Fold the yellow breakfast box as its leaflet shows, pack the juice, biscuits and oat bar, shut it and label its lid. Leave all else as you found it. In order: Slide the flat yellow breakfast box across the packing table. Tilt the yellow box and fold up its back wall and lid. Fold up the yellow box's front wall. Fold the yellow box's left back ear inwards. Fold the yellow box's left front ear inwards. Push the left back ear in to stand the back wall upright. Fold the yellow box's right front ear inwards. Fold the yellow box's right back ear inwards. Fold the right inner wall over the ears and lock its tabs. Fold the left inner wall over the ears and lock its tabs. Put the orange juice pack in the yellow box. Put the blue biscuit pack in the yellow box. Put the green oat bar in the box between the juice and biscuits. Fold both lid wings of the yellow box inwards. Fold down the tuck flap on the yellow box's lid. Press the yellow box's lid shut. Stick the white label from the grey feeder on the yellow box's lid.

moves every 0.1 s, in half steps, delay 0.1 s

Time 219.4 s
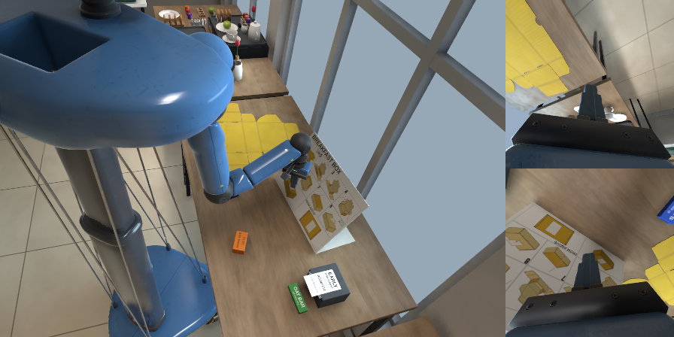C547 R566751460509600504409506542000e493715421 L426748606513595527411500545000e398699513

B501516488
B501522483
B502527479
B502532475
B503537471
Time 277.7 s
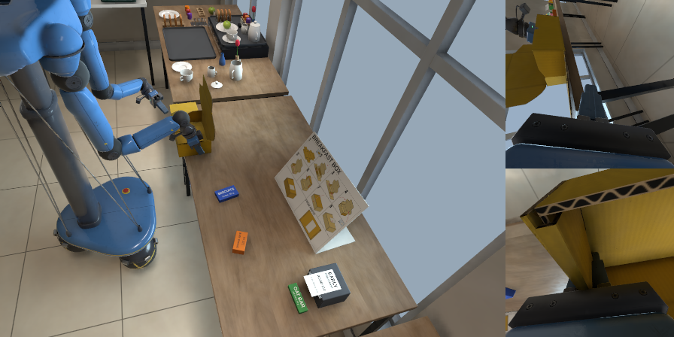C547 R466797545535593510473500596013e377755499 L410807630569531435491593534000e339755602

L515454504
L506442501
L509440499501502502500
L522444499500506503500
L536454501498512504500
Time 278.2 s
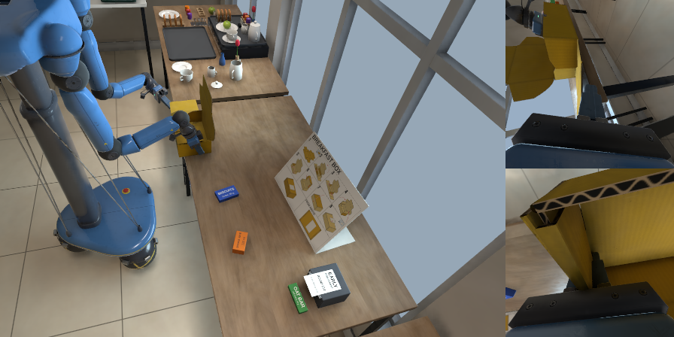C547 R466797545536593510473500596013e377755499 L416796631570532437490593535000e339755600

L551466502496516505500
L559474496495520506535
L555472480493524507500
L546470461494528509540
L538472450496526508540
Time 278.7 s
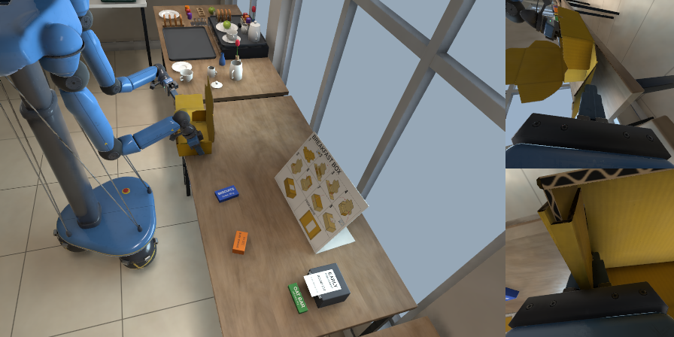C547 R466797544535593510475499597014e377755499 L430785628555533423490594534000e350753612

L534476441496522508540
L533480436497520507540
L531484433497518507535
L527490436497516507500
L526492437499514506500
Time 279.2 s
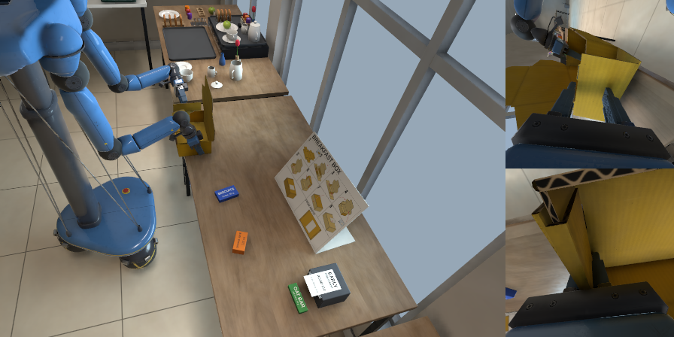C547 R466797544535593509473501596013e377755499 L438779612535535413490593534063e357752612

L524496441501512504500
L519502444500510503500
L510502470
L505500489
L502500496498500501500
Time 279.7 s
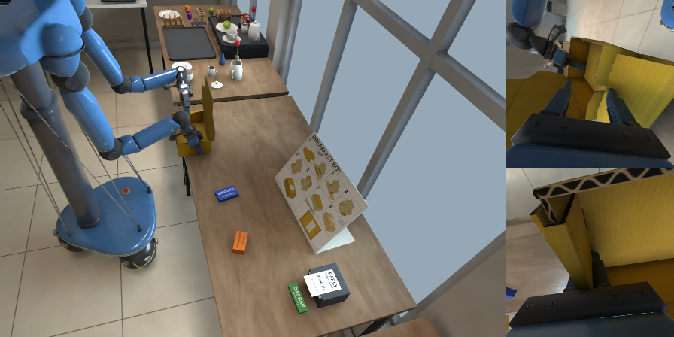C547 R466797544535593510473500596013e377755499 L442778601526538411489593536064e360751610

hold
hold
L491496519500496497500
L481490539501492494500
L473488554501490494500
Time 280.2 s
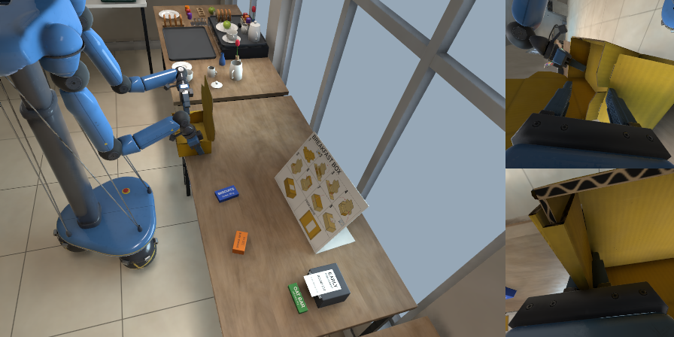C547 R466797545535593510472500596013e377755499 L441777603528538412489593536063e358752611

L467486564502488496500
L466486569502486496500
L466486569501488494500
L468486565503488493500
L472486557504488495500
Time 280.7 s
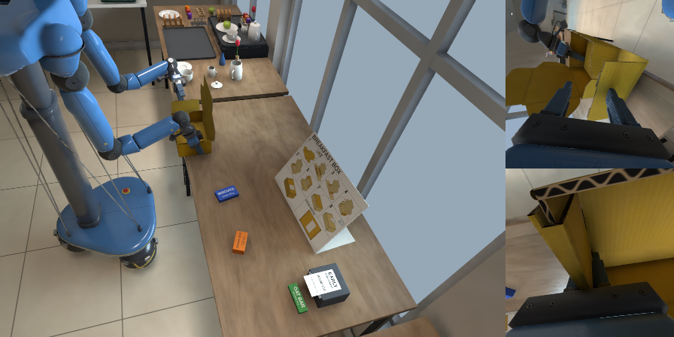C547 R466797545535593510472500596013e377755499 L433774619539537416490593536064e354752613

L483492537
L493496517500498500500
L497500507
hold
hold
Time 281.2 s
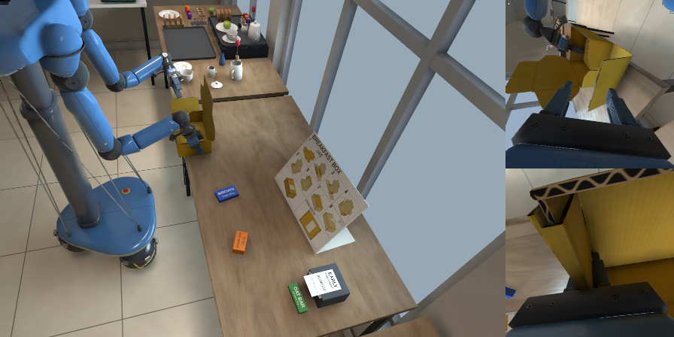C547 R466797545535593510472500596013e377755499 L429772628545537419490592537064e352752614

hold
L482512496500494497460
L461526491502490496460
L443538490502486496460
L433544489503482493500
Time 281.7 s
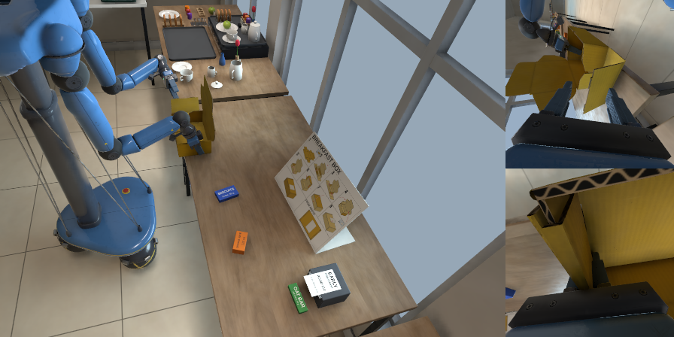C547 R466797545535593510472500596013e377755499 L423776627550537422490592537064e348754610

L429548487503480493460
L432550488503482493460
L449560485501484494469
L473570483499486496500
L493578483498488494500
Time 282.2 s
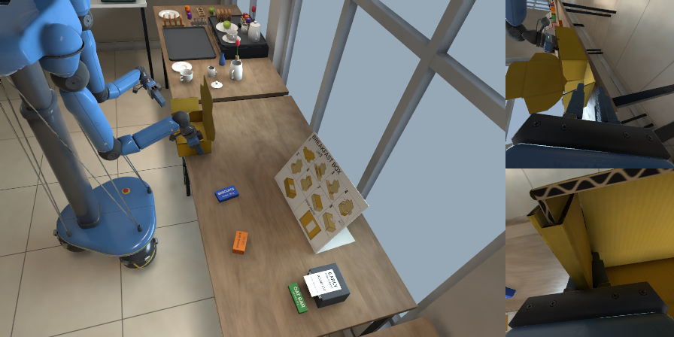C547 R466797545535593510472500596013e377755499 L406791624565534432489592536015e336756593

L506580481498490494500
L526560474496490495500
L546534469498490497500
L562514463498490497500
L568498461498490497500
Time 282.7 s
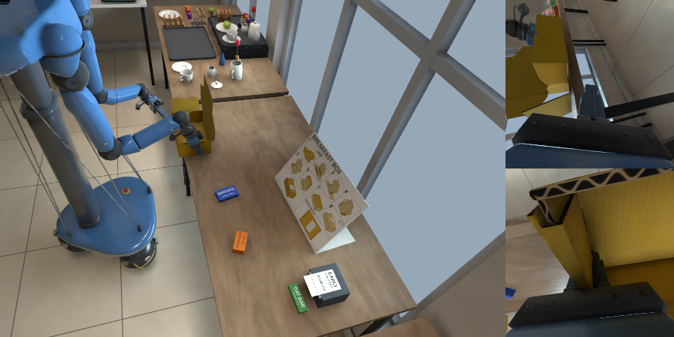C547 R466797545535593510472500596013e377755499 L413807617573529438491594533000e334755591

L545474477
L520454493
L511448495500502500500
L513450491501508502500
L517454485500512503500
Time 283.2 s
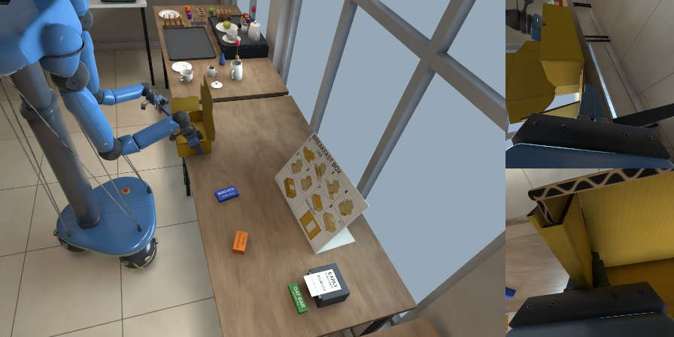C547 R466797545535593510473500596013e377755499 L421798611574528439491594532000e331755588

L522458479498516504500
L523462474497520507500
L524466468497522507500
L524474465497522507500
L523482466496522508500
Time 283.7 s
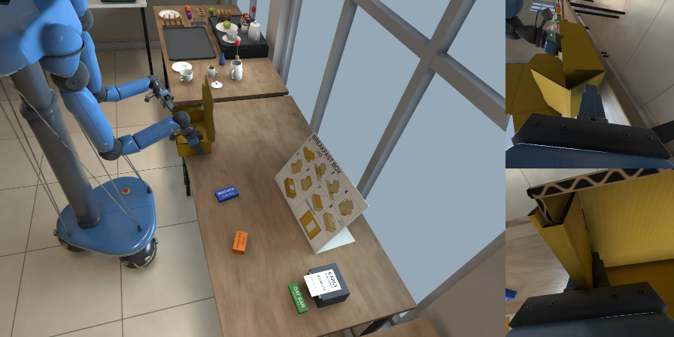C547 R466797545535593511474499596013e377755499 L427787604561531427491594533000e333755592

L515488477496516505500
L507494490498508501500
hold
L502500499500500500500
L502500499
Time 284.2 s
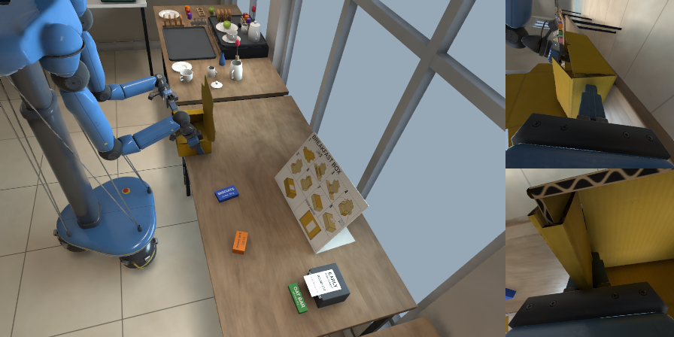C547 R466797545535593510473499596013e377755499 L429785600552532421491594533000e338756597

hold
L503498500500500500540
L505498511498502501540
L509498523500506503540
L514496537501510504540
L516496545501512504540
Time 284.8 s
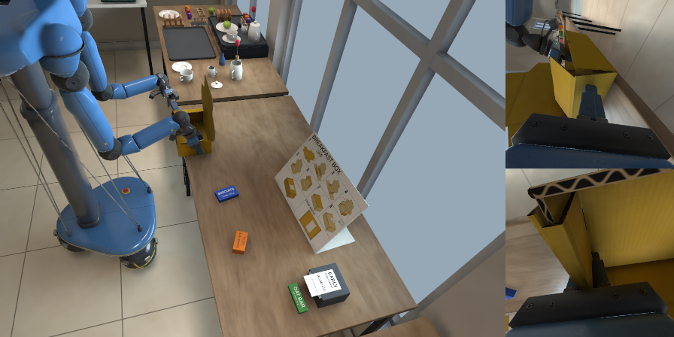C547 R466797545535593510473500596013e377755499 L431785604549533419491594533001e343755601

L517494547501512504540
L517494547501512504540
L516496545501512504530
L519496540501514504500
L528494524501520509500
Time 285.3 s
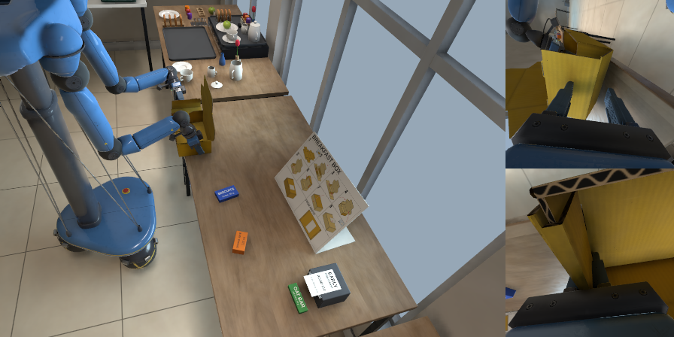C547 R466797545535593510473500596013e377755499 L435784617538535414491594534068e357751615

L534492503501526512500
L528494477500518507500
L519496459502506503496
L512496452
L510494453
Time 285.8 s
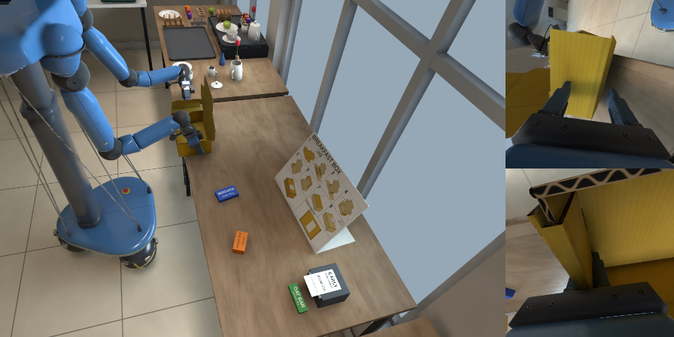C547 R466797545535593510473500596013e377755499 L442782614522537410490593536068e366748619

L511492457
L512486462
L510486463
L509486469
L506490478
